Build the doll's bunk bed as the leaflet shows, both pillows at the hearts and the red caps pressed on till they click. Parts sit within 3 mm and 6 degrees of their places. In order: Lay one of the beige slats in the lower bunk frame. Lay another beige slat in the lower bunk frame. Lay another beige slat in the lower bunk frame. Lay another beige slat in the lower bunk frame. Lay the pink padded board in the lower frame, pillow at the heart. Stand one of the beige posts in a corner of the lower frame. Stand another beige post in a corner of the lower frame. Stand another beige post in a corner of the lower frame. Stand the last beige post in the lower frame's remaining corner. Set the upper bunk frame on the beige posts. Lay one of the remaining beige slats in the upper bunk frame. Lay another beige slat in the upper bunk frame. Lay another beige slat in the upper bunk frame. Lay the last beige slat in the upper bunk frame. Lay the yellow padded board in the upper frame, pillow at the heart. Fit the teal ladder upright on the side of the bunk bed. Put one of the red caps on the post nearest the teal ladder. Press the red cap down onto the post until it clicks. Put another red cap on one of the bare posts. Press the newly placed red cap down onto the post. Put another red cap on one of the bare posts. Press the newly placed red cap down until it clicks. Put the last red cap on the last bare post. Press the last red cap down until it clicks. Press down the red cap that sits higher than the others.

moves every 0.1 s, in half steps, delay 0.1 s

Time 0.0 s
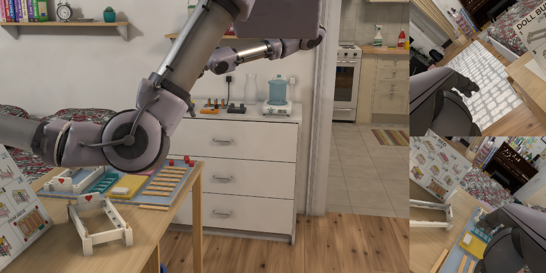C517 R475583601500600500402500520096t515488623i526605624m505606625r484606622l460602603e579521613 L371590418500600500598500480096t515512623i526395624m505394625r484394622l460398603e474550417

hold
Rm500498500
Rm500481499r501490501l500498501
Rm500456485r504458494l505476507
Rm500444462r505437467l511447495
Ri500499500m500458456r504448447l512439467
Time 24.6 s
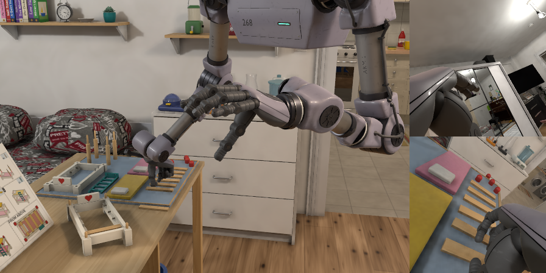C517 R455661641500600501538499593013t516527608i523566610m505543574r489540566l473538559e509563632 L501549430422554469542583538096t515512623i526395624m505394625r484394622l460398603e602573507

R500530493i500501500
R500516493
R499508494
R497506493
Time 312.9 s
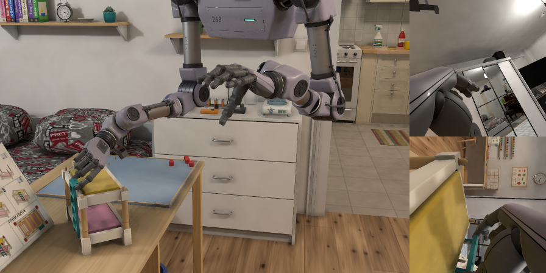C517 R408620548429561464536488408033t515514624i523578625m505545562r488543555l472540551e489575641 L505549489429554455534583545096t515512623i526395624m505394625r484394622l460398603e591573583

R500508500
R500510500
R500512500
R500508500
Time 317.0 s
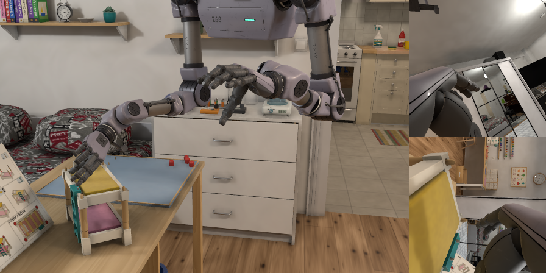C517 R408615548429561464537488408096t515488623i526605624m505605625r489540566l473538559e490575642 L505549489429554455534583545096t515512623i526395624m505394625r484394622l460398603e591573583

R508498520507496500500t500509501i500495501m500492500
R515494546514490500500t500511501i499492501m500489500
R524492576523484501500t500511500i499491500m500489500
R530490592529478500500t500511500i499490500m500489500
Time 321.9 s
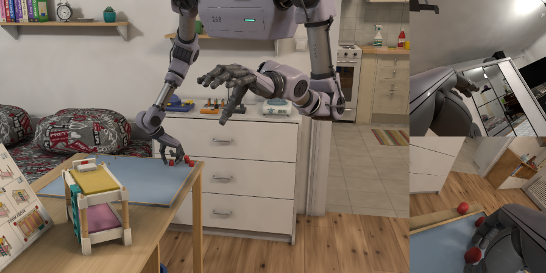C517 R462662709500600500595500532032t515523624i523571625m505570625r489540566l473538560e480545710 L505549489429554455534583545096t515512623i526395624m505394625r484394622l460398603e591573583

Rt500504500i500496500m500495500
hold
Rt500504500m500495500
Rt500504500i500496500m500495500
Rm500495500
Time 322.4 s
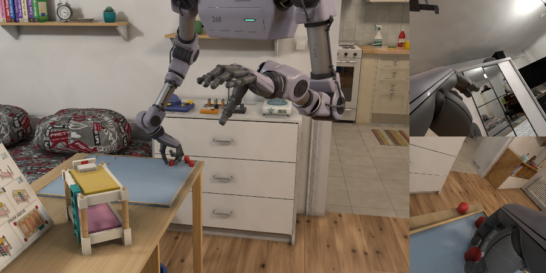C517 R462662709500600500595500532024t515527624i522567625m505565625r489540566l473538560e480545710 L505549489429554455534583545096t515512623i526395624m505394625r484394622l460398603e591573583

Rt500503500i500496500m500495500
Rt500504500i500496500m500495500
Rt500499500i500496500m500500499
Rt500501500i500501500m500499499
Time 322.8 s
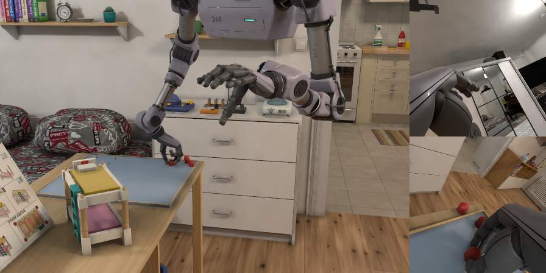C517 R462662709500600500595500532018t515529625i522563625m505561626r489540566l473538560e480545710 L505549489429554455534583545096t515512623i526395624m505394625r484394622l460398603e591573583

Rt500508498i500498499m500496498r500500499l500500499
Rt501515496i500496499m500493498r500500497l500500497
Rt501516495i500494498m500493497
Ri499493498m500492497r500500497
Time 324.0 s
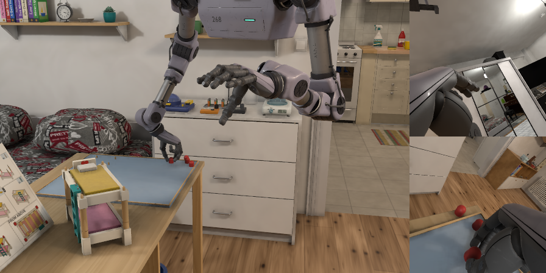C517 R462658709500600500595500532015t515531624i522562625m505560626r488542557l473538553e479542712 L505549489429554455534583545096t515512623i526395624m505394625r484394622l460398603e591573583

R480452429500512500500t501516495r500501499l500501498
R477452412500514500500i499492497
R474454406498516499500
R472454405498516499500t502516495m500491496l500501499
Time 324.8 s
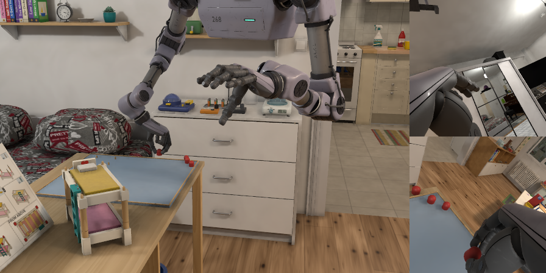C517 R452636671500600500599500510015t515531624i522562625m505559625r488543556l472540551e464536714 L505549489429554455534583545096t515512623i526395624m505394625r484394622l460398603e591573583

R475454404498518499500
R473452403498518499500
R472452402498516499500
R473454403500516500500
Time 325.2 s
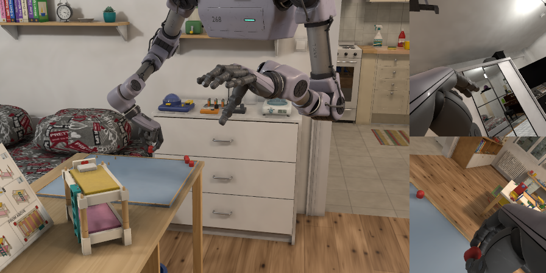C517 R446626651500600500600500498015t515531624i522562625m505559625r488543556l472540551e458540709 L505549489429554455534583545096t515512623i526395624m505394625r484394622l460398603e590573583

R475456404500516500500
R474456401500518500500
R471460399498518499500t501514496i500494498m500493497
R469466398500518500500t501511497i500495499m500494498
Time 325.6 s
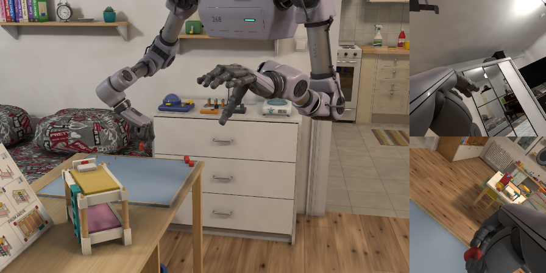C517 R442618633500600500599500487015t515531624i522562625m505559625r488543556l472540551e456547701 L505549489429554455534583545096t515512623i526395624m505394625r484394622l460398603e590573583

R471474399500518500500
R473478396500518500500
R472484395500518500500m500494497
R470490394500518500500
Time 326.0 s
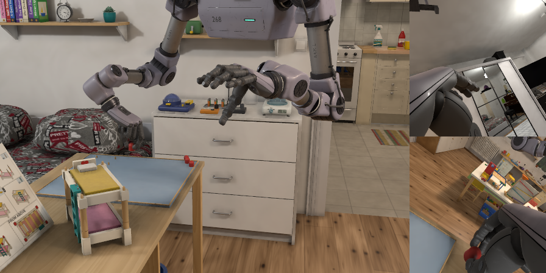C517 R436613612501600500597499475015t515531624i522562625m505560626r488543556l472540551e457561683 L505549489429554455534583545096t515512623i526395624m505394625r484394622l460398603e590573583

R470496394500518500500t501512497m500493497
R471500396499518502500t501514496i499493498
R472502397499518502500t501516495i499492497m500492496
R472502397499518502500m500491496
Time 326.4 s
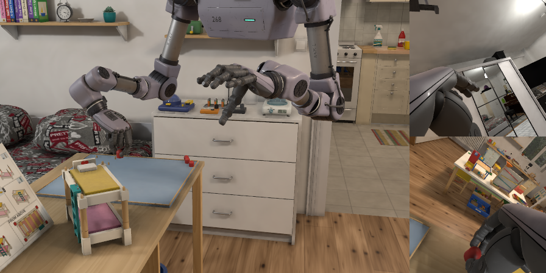C517 R430612588501600500592499461015t515531624i522562625m505560625r488543556l472540551e460571652 L505549489429554455534583545096t515512623i526395624m505394625r484394622l460398603e590573583

R471504396501518503500
R471504399501518503500
R473506400499516502500
R472506402499516502500
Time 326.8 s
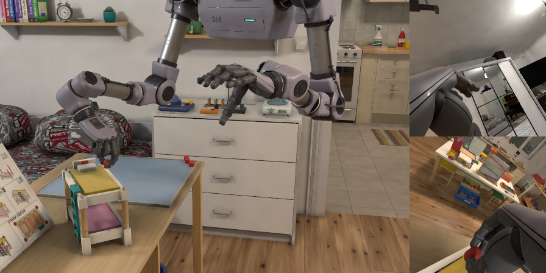C517 R424613566501600500586499450015t515531624i522562625m505559625r488543556l472540551e459570630 L505549489429554455534583545096t515512623i526395624m505394625r484394622l460398603e590573583

R472508405499518502500
R472508405499518502500
R473508407499516502500
R473508410499516502500
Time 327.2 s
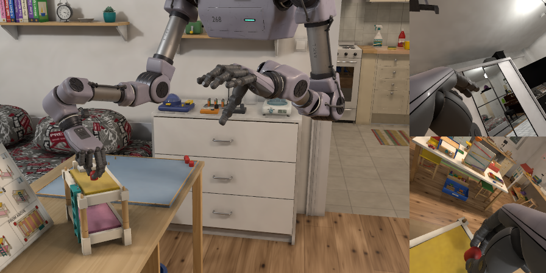C517 R420615549501600500581499441015t515531624i522562625m505559625r488543556l472540551e456565616 L505549489429554455534583545096t515512623i526395624m505394625r484394622l460398603e590573583

R479506426499514502500
R483506446499510502500
R490504472499506502500
hold
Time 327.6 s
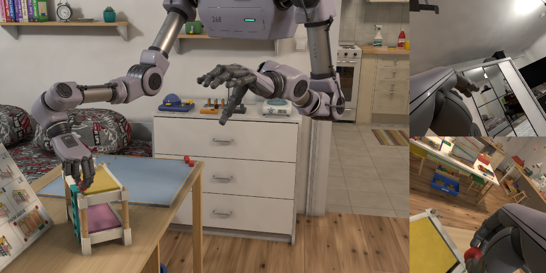C517 R416616534501600500576499435015t515531624i522562625m505559625r488543556l472540551e452557603 L505549489429554455534583545096t515512623i526395624m505394625r484394622l460398603e590573583

hold
R500502500
hold
hold
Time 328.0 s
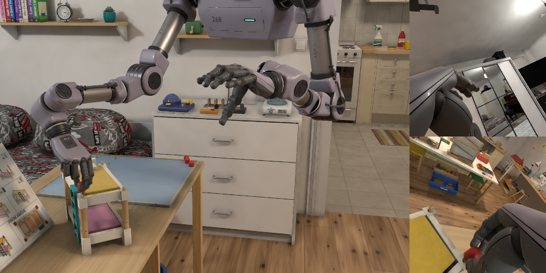C517 R416616534501600500575500434015t515531624i522562625m505559625r488543556l472540551e452556602 L505549489429554455534583545096t515512623i526395624m505394625r484394622l460398603e591573583

R499508502496500502500
R497516501492500502500
R499518502
R500514500
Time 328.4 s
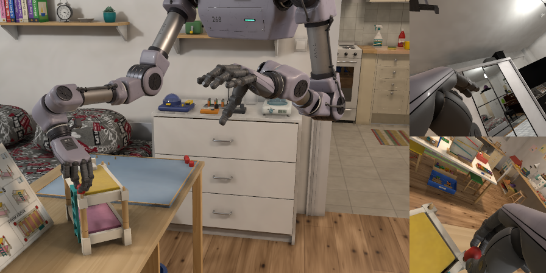C517 R415618534500600496575498434015t515531624i522562625m505559625r488543556l472540551e452557603 L505549489429554455534583545096t515512623i526395624m505394625r484394622l460398603e591573583

R501514498
R501516498
R500512500
hold
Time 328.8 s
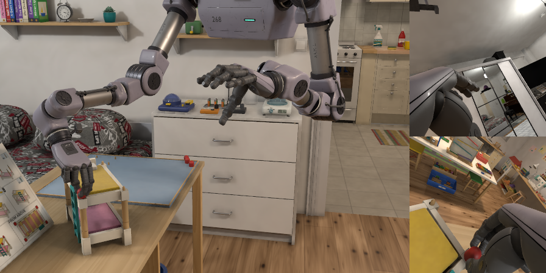C517 R415621534500600496575498434015t515531624i522562625m505559625r488543556l472540551e451556603 L505549489429554455534583545096t515512623i526395624m505394625r484394622l460398603e591573583

hold
Rt501512497i500494499m500494498
Rt500504499i500498499m500498499
Rt500499500i500501500m500501500
hold
Rt500499500i500501500m500501500
Ri500501500m500501500
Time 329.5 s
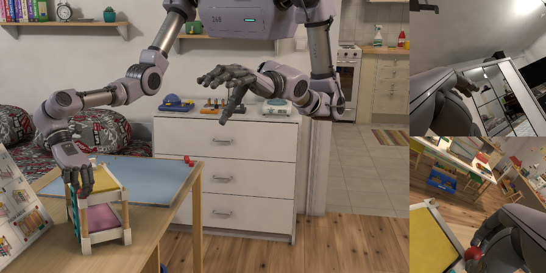C517 R416621534500600496575498434018t515529624i522563625m505561625r488543556l472540551e451557603 L505549489429554455534583545096t515512623i526395624m505394625r484394622l460398603e591573583

Rt500497500i500503500m500503500
Rt500494500i501506500m500508500r500499503l500499502
Rt500495500m500508500r500498506l500499504
Rr500497507l500499504
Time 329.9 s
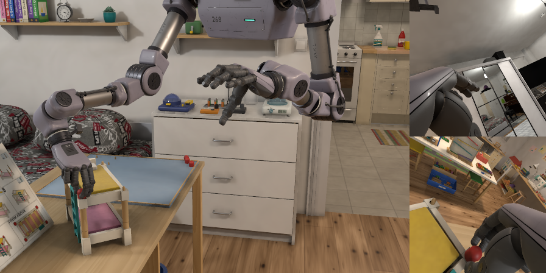C517 R416621534500600496575498434029t515524624i522569625m505568625r488541559l472539552e451557603 L505549489429554455534583545096t515512623i526395624m505394625r484394622l460398603e591573583

Rr500499506l500499505
Rr500500504l500499504
Rl500499504
Rr500500502
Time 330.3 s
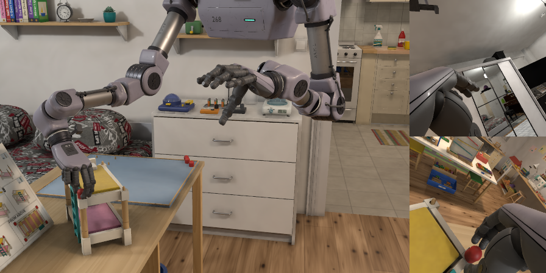C517 R416621534500600496575498434032t515523624i523570625m505570625r489540565l473538558e451557603 L505549489429554455534583545096t515512623i526395624m505394625r484394622l460398603e591573583

hold
hold
R500478500
R501460498
R513464487
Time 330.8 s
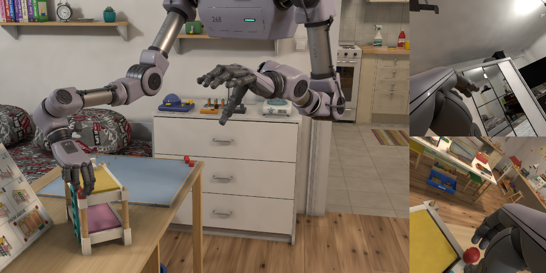C517 R415617534500600496575498434032t515523624i523570625m505570625r489540566l473538559e452557603 L505549489429554455534583545096t515512623i526395624m505394625r484394622l460398603e591573583

R526484479
R527500477500500500500
R517506485
R508508496
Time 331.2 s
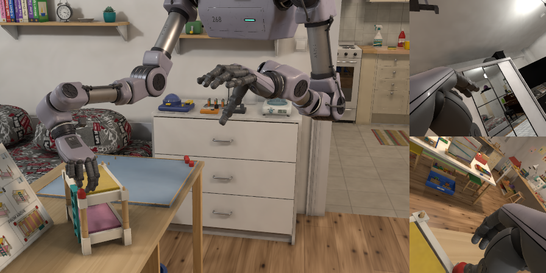C517 R420615530500600496575498434032t515523624i523570625m505570625r489540566l473538559e455557602 L505549489429554455534583545096t515512623i526395624m505394625r484394622l460398603e591573583

R503510502
R504516508
R505520511
hold
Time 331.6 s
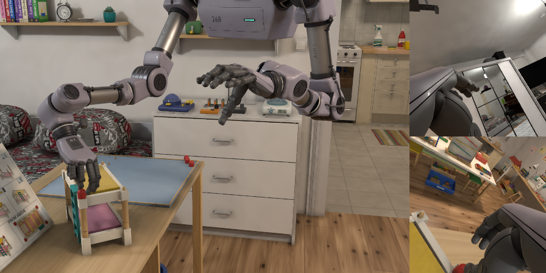C517 R420616530499600496575498434030t514525624i523570625m505570625r489540566l473538559e456558602 L505549488429554455534583545096t515512623i526395624m505394625r484394622l460398603e591573583

Rt501499501
R503510502
R504502498t501497502
R502496497
R499490497
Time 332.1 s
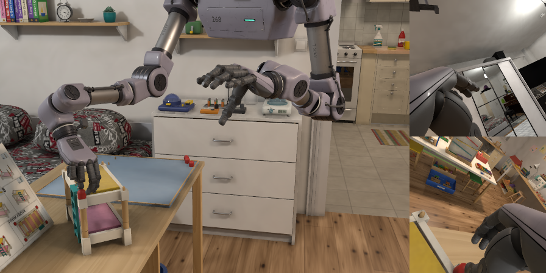C517 R421616530499600497575499434031t515524625i523570625m505570625r489540566l473538559e456558601 L505549489429554455534583545096t515512623i526395624m505394625r484394622l460398603e591573583

R497490498t501499500
Rt500501499
R500498500
hold
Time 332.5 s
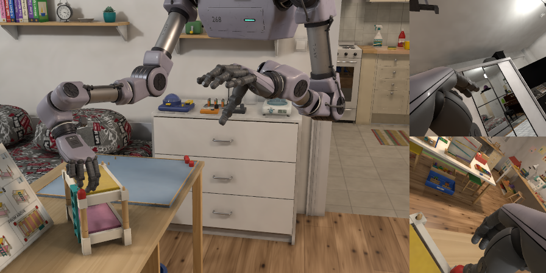C517 R420615529500600496575498434032t515524625i523570625m505570625r489540566l473538559e456557601 L505549489429554455534583545096t515512623i526395624m505394625r484394622l460398603e591573583

R501498503
R501486506
R503474514500498500500
R511478541500496500500
R522492572500492500500
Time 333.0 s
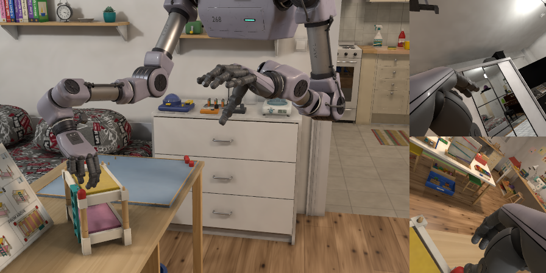C517 R421611531499600496576498435031t515524624i523570625m505570625r489540566l473538559e457560604 L505549488429554455534583545096t515512623i526395624m505394625r484394622l460398603e591573583

R529500597502490501500
R532502603503490499500
R532502600501490498500
R533504606501488498500
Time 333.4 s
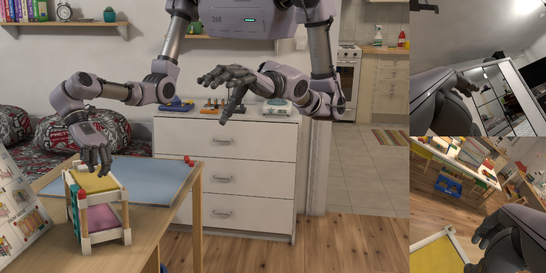C517 R426610550499600496580499440031t515524624i523570625m505570625r489540566l473538559e463569622 L505549488429554455534583545096t515512623i526395624m505394625r484394622l460398603e591573583

R531506605501488498500
R531510602503490499500
R531516602503490499500
R531520598501490498500
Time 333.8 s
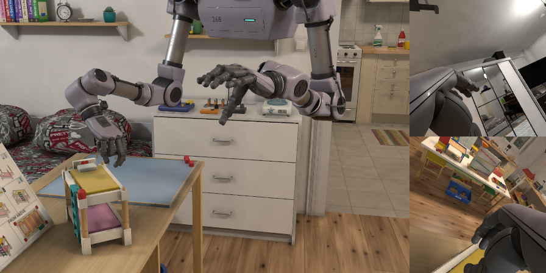C517 R432612572499600497584500446031t515524624i523570625m505570625r489540566l473538559e467573642 L505549489429554455534583545096t515512623i526395624m505394625r484394622l460398603e591573583

R529526597501490498500
R529530594501490498500
R528534591501490498500
R527538590501490498500
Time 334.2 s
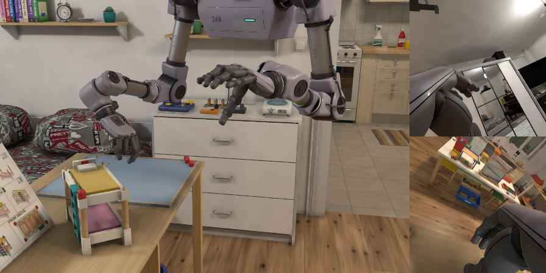C517 R438617592499600497588499452031t515524624i523570625m505570625r489540566l473538559e469572664 L505549489429554455534583545096t515512623i526395624m505394625r484394622l460398603e591573583

R526544587501490498500
R526546584500492500500
R525548582502492501500
R524548583503492499500
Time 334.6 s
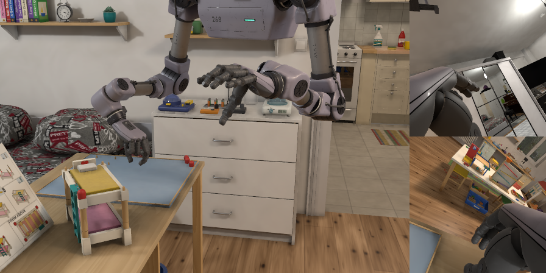C517 R443626609500600498591499458031t515524624i523570625m505570625r489540566l473538559e471566680 L505549489429554455534583545096t515512623i526395624m505394625r484394622l460398603e591573583

R525548582501492498500
R525548582500492500500
R525548582500492500500
R523544573500492500500
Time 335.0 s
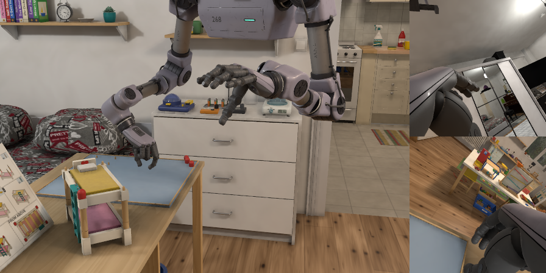C517 R448635624500600498593499462031t515524624i523570625m505570625r489540566l473538559e472562689 L505549489429554455534583545096t515512623i526395624m505394625r484394622l460398603e591573583

R518536560502492501500
R515528546
R509516526
hold
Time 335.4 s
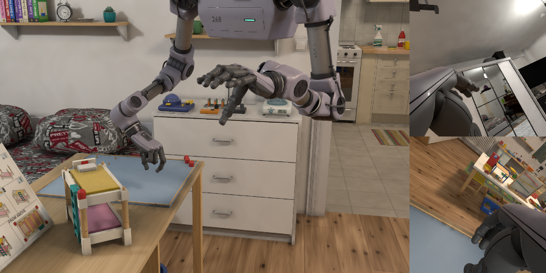C517 R452643638500600499594500467031t515524624i523570625m505570625r489540566l473538559e475557696 L505549489429554455534583545096t515512623i526395624m505394625r484394622l460398603e591573583

hold
hold
B496500500
B485499501
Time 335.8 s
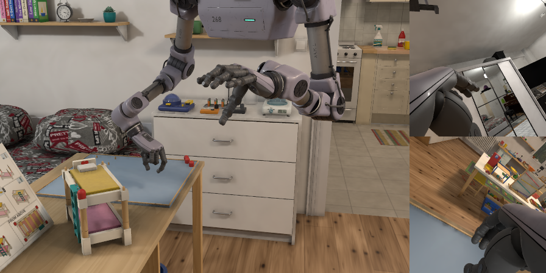C517 R452643638500600499594500467031t515524624i523570625m505570625r489540566l473538559e475557696 L505549489429554455534583545096t515512623i526395624m505394625r484394622l460398603e591573583

B469497501
B454496501
B444496501
B441496501
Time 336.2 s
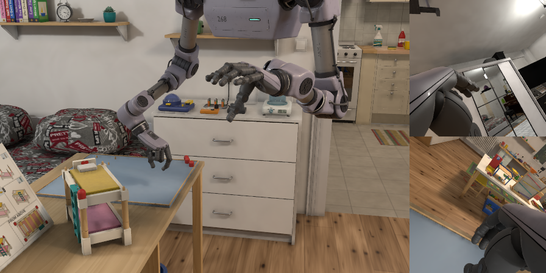C517 R459643649500600499594500467031t515524624i523570625m505570625r489540566l473538559e484557710 L513549500429554455534583545096t515512623i526395624m505394625r484394622l460398603e600573597

B445496501
R497500498 B453496501
B465497501
B481499501
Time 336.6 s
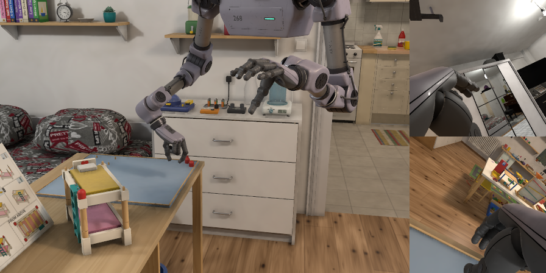C517 R472643668500600499595500467031t515524624i523570625m505570625r489540566l473538559e495557727 L526550518429554454534582545096t515512623i526395624m505394625r484394622l460398603e612573614

hold
hold
hold
hold
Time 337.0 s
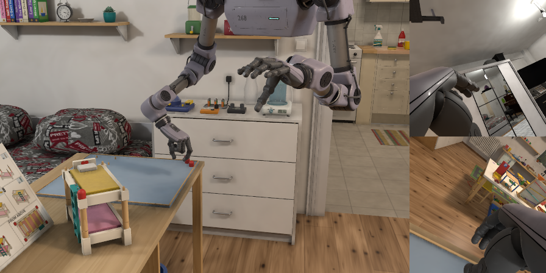C517 R473643669500600499595500468031t515524624i523570625m505570625r489540566l473538559e496557728 L528549520429554454534583545096t515512623i526395624m505394625r484394622l460398603e612573615

hold
hold
hold
R502502504
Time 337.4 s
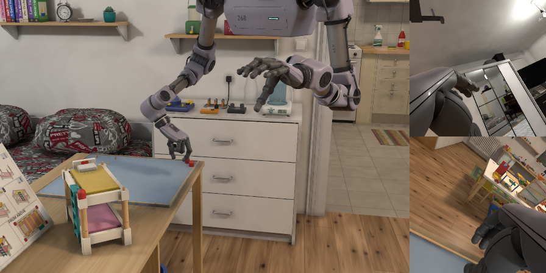C517 R473643670500600499595500468031t515524624i523570625m505570625r489540566l473538559e496557728 L528549520429554454534583545096t515512623i526395624m505394625r484394622l460398603e612573615

R506506523500498500500
R512514547500496500500
R519520568500492500500
R524524579500492500500
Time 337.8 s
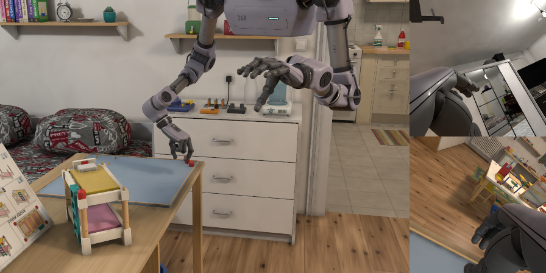C517 R476646678500600499595500470031t515524624i523570625m505570625r489540566l473538559e496554732 L528549520429554454534583545096t515512623i526395624m505394625r484394622l460398603e613573615

R527524585500490500500
R525526589501490498500
R524526586501490498500
R523524578502492501500
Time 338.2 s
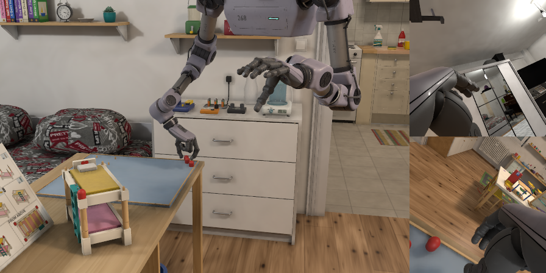C517 R481651696501600499597499477031t515524624i523570625m505570625r489540566l473538559e497548739 L528549520429554454534583545096t515512623i526395624m505394625r484394622l460398603e613573615

R521518567502494501500
R517514550500496500500
R507508526500496500500
hold
